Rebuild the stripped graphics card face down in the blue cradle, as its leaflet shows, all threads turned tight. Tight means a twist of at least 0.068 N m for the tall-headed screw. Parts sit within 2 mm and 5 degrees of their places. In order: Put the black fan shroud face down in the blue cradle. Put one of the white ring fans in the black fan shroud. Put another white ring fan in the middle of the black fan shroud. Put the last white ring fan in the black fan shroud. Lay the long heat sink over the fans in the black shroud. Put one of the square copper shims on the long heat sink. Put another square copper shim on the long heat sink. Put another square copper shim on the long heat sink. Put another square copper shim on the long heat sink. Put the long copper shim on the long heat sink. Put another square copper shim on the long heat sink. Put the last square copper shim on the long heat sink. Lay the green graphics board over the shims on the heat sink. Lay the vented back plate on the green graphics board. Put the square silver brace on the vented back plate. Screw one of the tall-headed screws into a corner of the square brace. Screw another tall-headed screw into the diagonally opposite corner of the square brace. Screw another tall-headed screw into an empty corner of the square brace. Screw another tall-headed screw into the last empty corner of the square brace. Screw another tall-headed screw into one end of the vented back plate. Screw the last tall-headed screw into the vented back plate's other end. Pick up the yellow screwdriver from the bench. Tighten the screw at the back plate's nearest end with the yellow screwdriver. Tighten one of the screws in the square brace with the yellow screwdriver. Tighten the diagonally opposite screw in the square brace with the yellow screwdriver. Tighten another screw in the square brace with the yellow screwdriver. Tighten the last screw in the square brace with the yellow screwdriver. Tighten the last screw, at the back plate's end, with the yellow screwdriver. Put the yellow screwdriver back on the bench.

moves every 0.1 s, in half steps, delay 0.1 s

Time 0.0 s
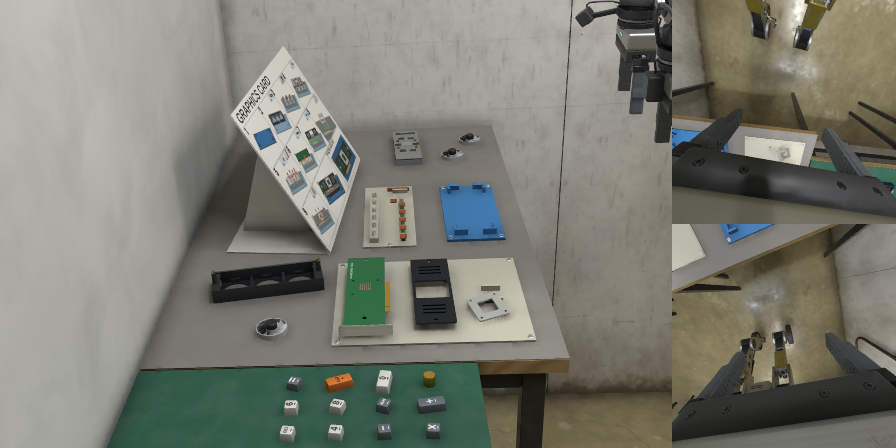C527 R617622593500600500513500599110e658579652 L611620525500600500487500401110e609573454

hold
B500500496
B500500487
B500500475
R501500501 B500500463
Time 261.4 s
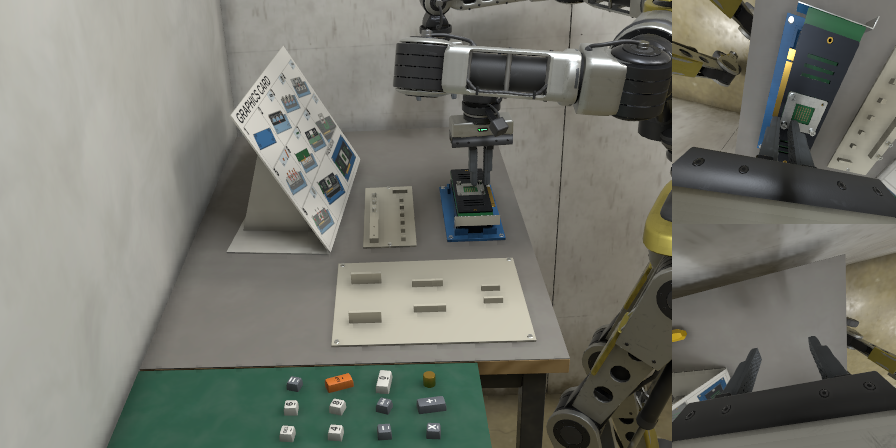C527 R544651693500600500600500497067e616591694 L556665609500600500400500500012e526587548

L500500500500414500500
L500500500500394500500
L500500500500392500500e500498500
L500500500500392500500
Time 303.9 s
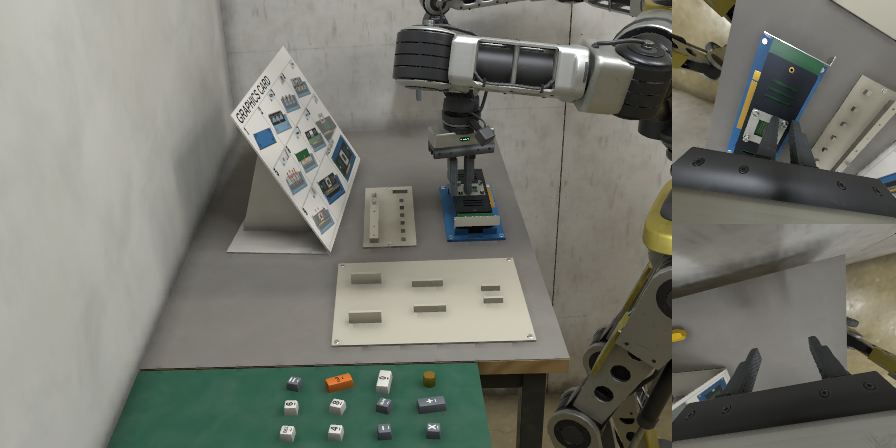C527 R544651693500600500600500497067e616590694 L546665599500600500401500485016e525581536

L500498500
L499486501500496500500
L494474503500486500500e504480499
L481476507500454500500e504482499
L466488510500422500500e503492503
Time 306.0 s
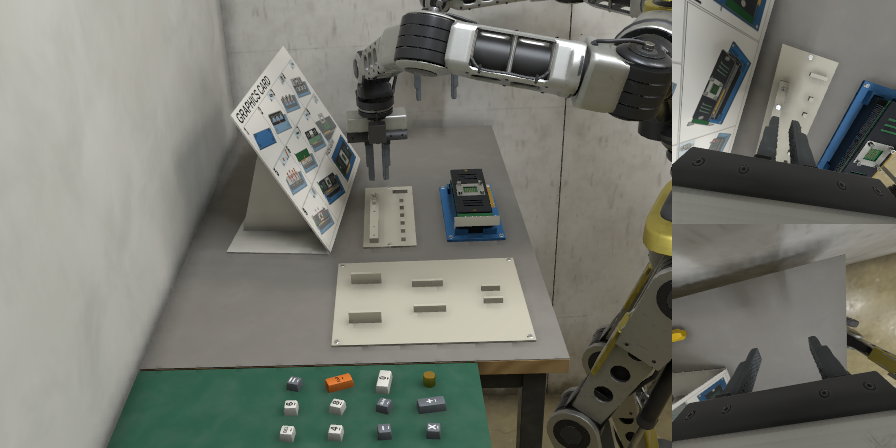C527 R544651693500600500600500497067e616591694 L507661612501600500600499509015e527579547

L490550504500476503500
L497552500
L500542500500500500500
L499528501
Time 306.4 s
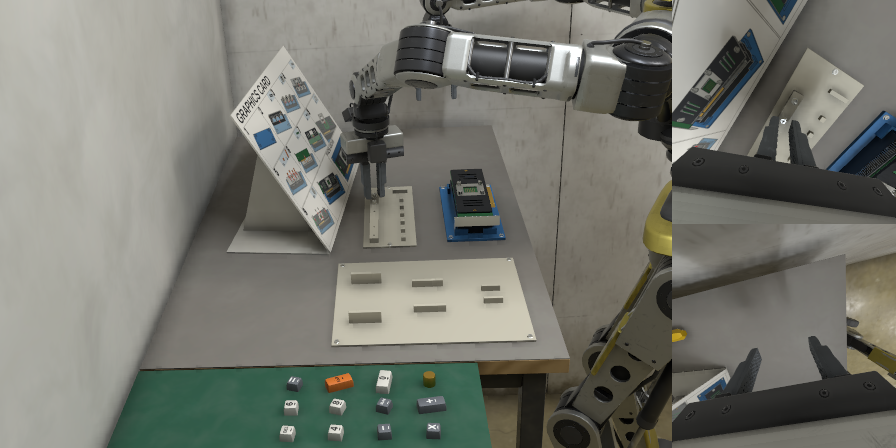C527 R544651693500600500600500497067e616591694 L506672612500600500597500524015e527585551

L500512500
hold
L500500500
hold
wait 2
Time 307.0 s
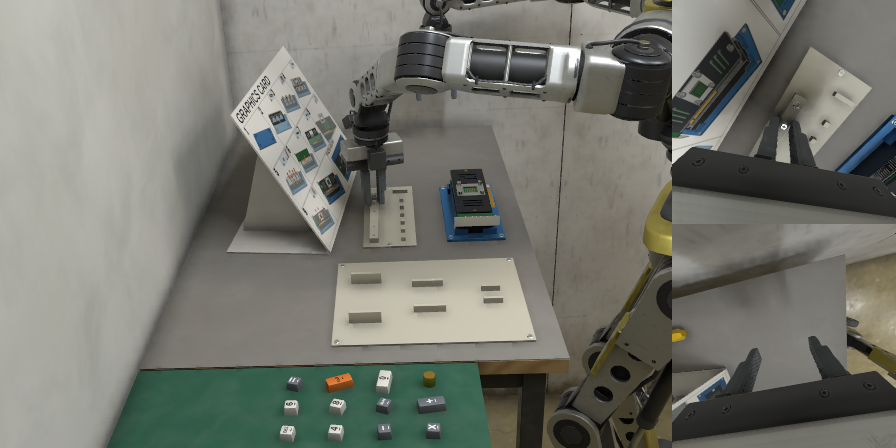C527 R544651693500600500600500497067e616591694 L505674613500600500597500524015e527587552

L500500500500500500484
hold
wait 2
L500494500
L500480500
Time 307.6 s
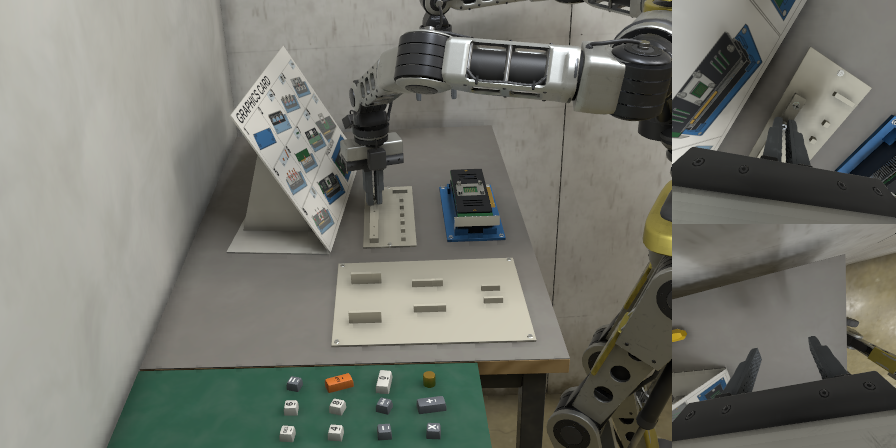C527 R544651693500600500600500497067e616591694 L505674613500600500597500524007e527587552

L500456500
L500428500
L515428505500480500500e506452492
L544450511500444500500e511448503
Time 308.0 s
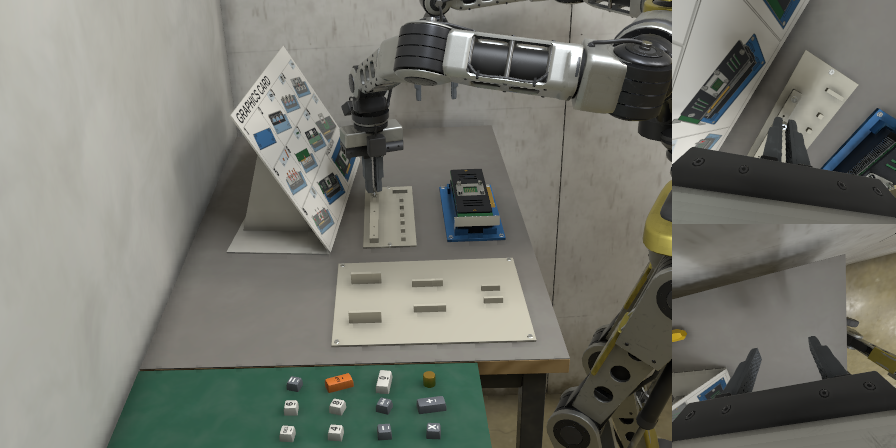C527 R544651693500600500600500497067e616591694 L505665613500600500597500524007e527582550

L565474519499418499500
L573490522499406499500
L574500520500402500500
L577502520500400500500
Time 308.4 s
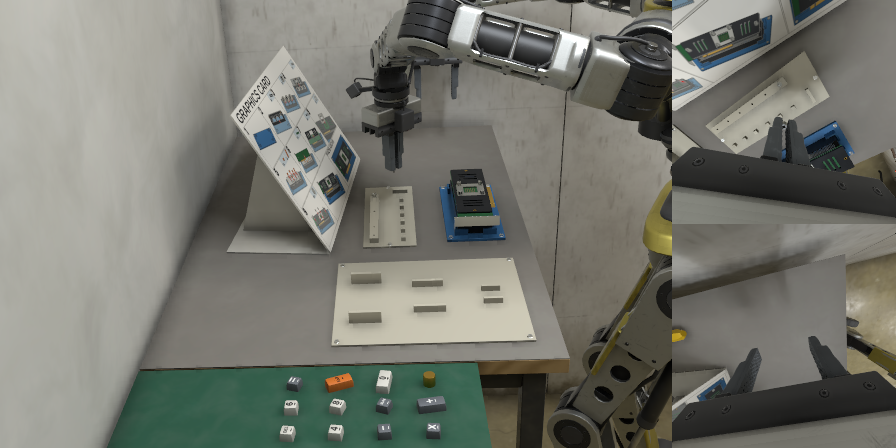C527 R544651693500600500600500497067e616591694 L518658616500600500571500571007e530572552

L577500520501400499500
L576500522501400499500e530462540
L576500522500400500500
L576498522499402499500
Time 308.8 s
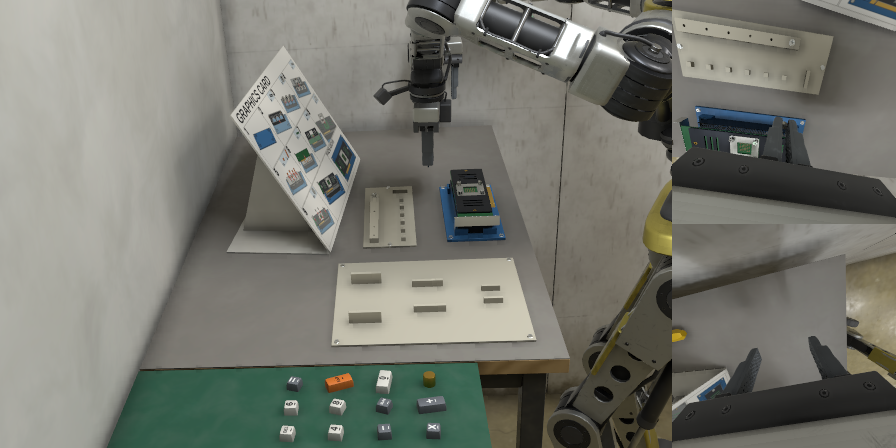C527 R544651693500600500600500497067e616591694 L532658620500600500513500599007e535565559

L570502519499410499500e530480540
L559510516500422500500e522492532
L539516512501446499500
L517520506501474499500
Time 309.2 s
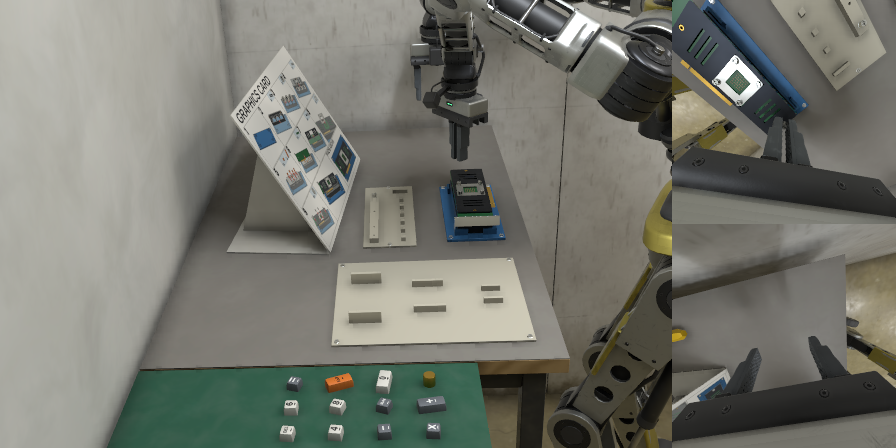C527 R544651693500600500600500497067e616591694 L550659625500600500441500580007e542559568

L504516502500492500500
hold
hold
hold
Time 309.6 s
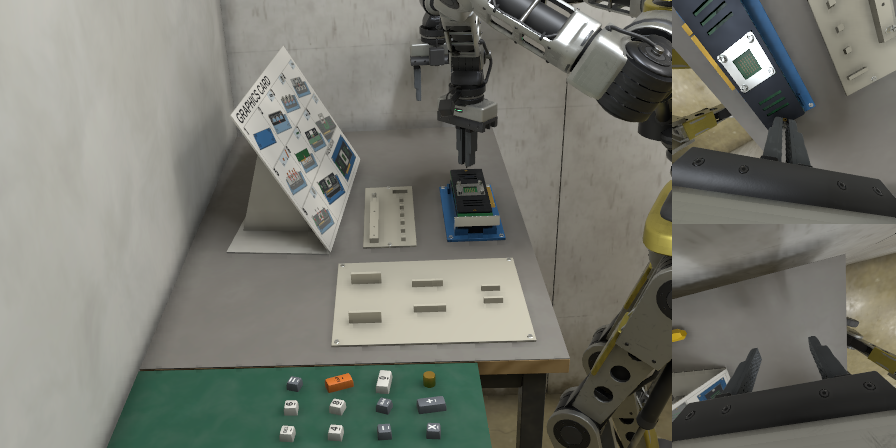C527 R544651693500600500600500497067e616591694 L552662626500600500432500573007e543560571

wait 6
L500506500
L497510500
L497510500
L500510500
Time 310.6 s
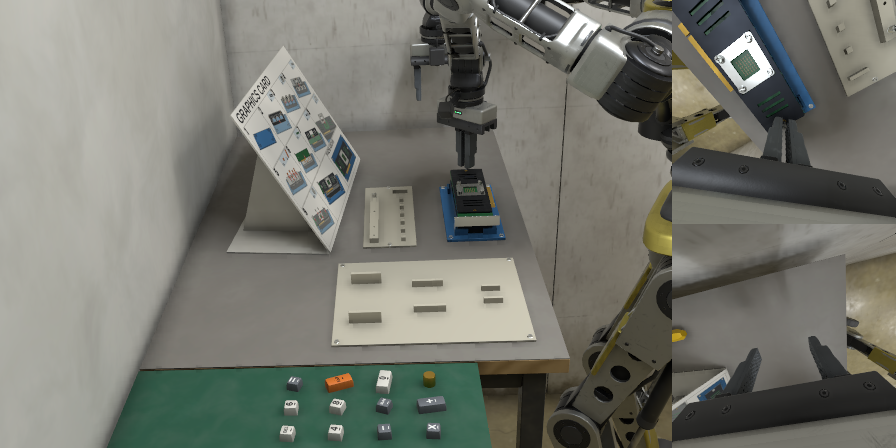C527 R544651693500600500600500497067e616591694 L551663625500600500432500573007e543561571

L500510500
L500508500
hold
hold
hold
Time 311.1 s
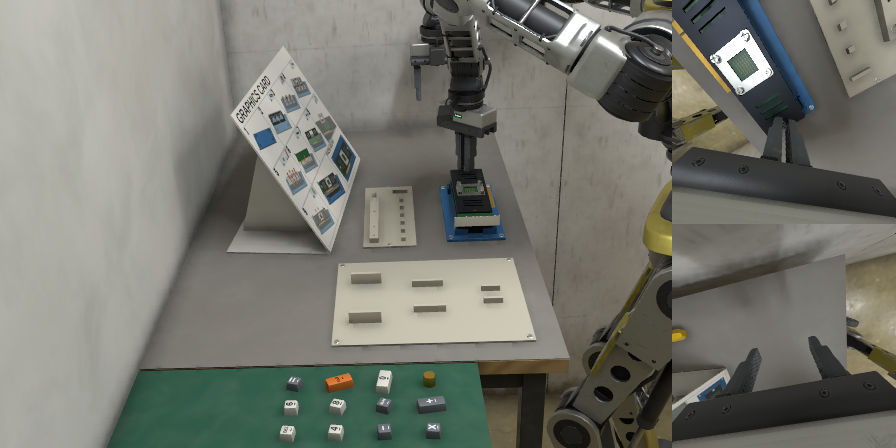C527 R544651693500600500600500497067e616591694 L552665626500600500432500573007e542562572

L500502500500546500500
L500502500500592500500
L500502500500608500500
L500502500500610500500
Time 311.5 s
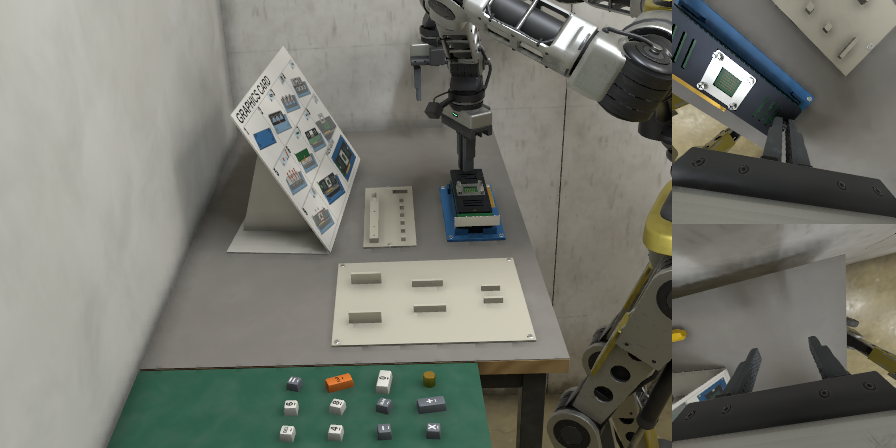C527 R544651693500600500600500497067e616591694 L552665626500600500469500595007e540564571

L500502500500610500500
L500502500500610500500
L500502500500610500500
L500502500500610500500
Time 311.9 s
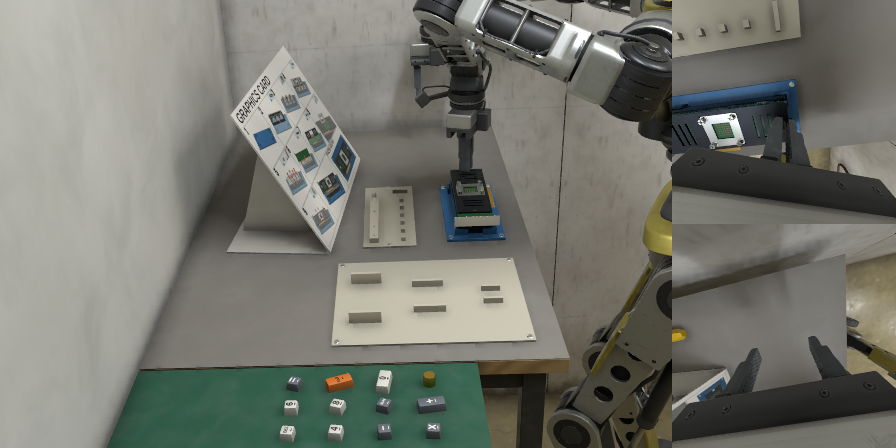C527 R544651693500600500600500497067e616591694 L552665626500600500539500592007e537569568

L500502500500610500500
L500502500500610500500e492516494
L500502500500612500500
L500502500500612500500
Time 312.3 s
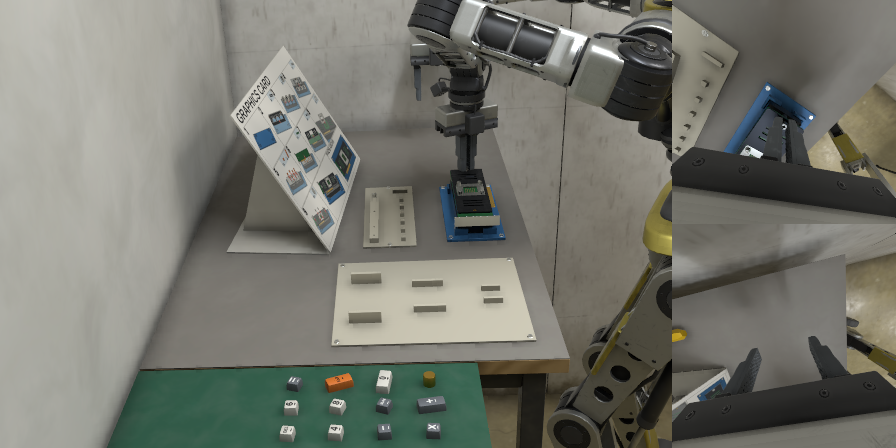C527 R544651693500600500600500497067e616591694 L552665626500600500594500534007e534574566

L500502500500610500500
L500502500500610500500
L500502500500610500500e496510496
L500502500500610500500
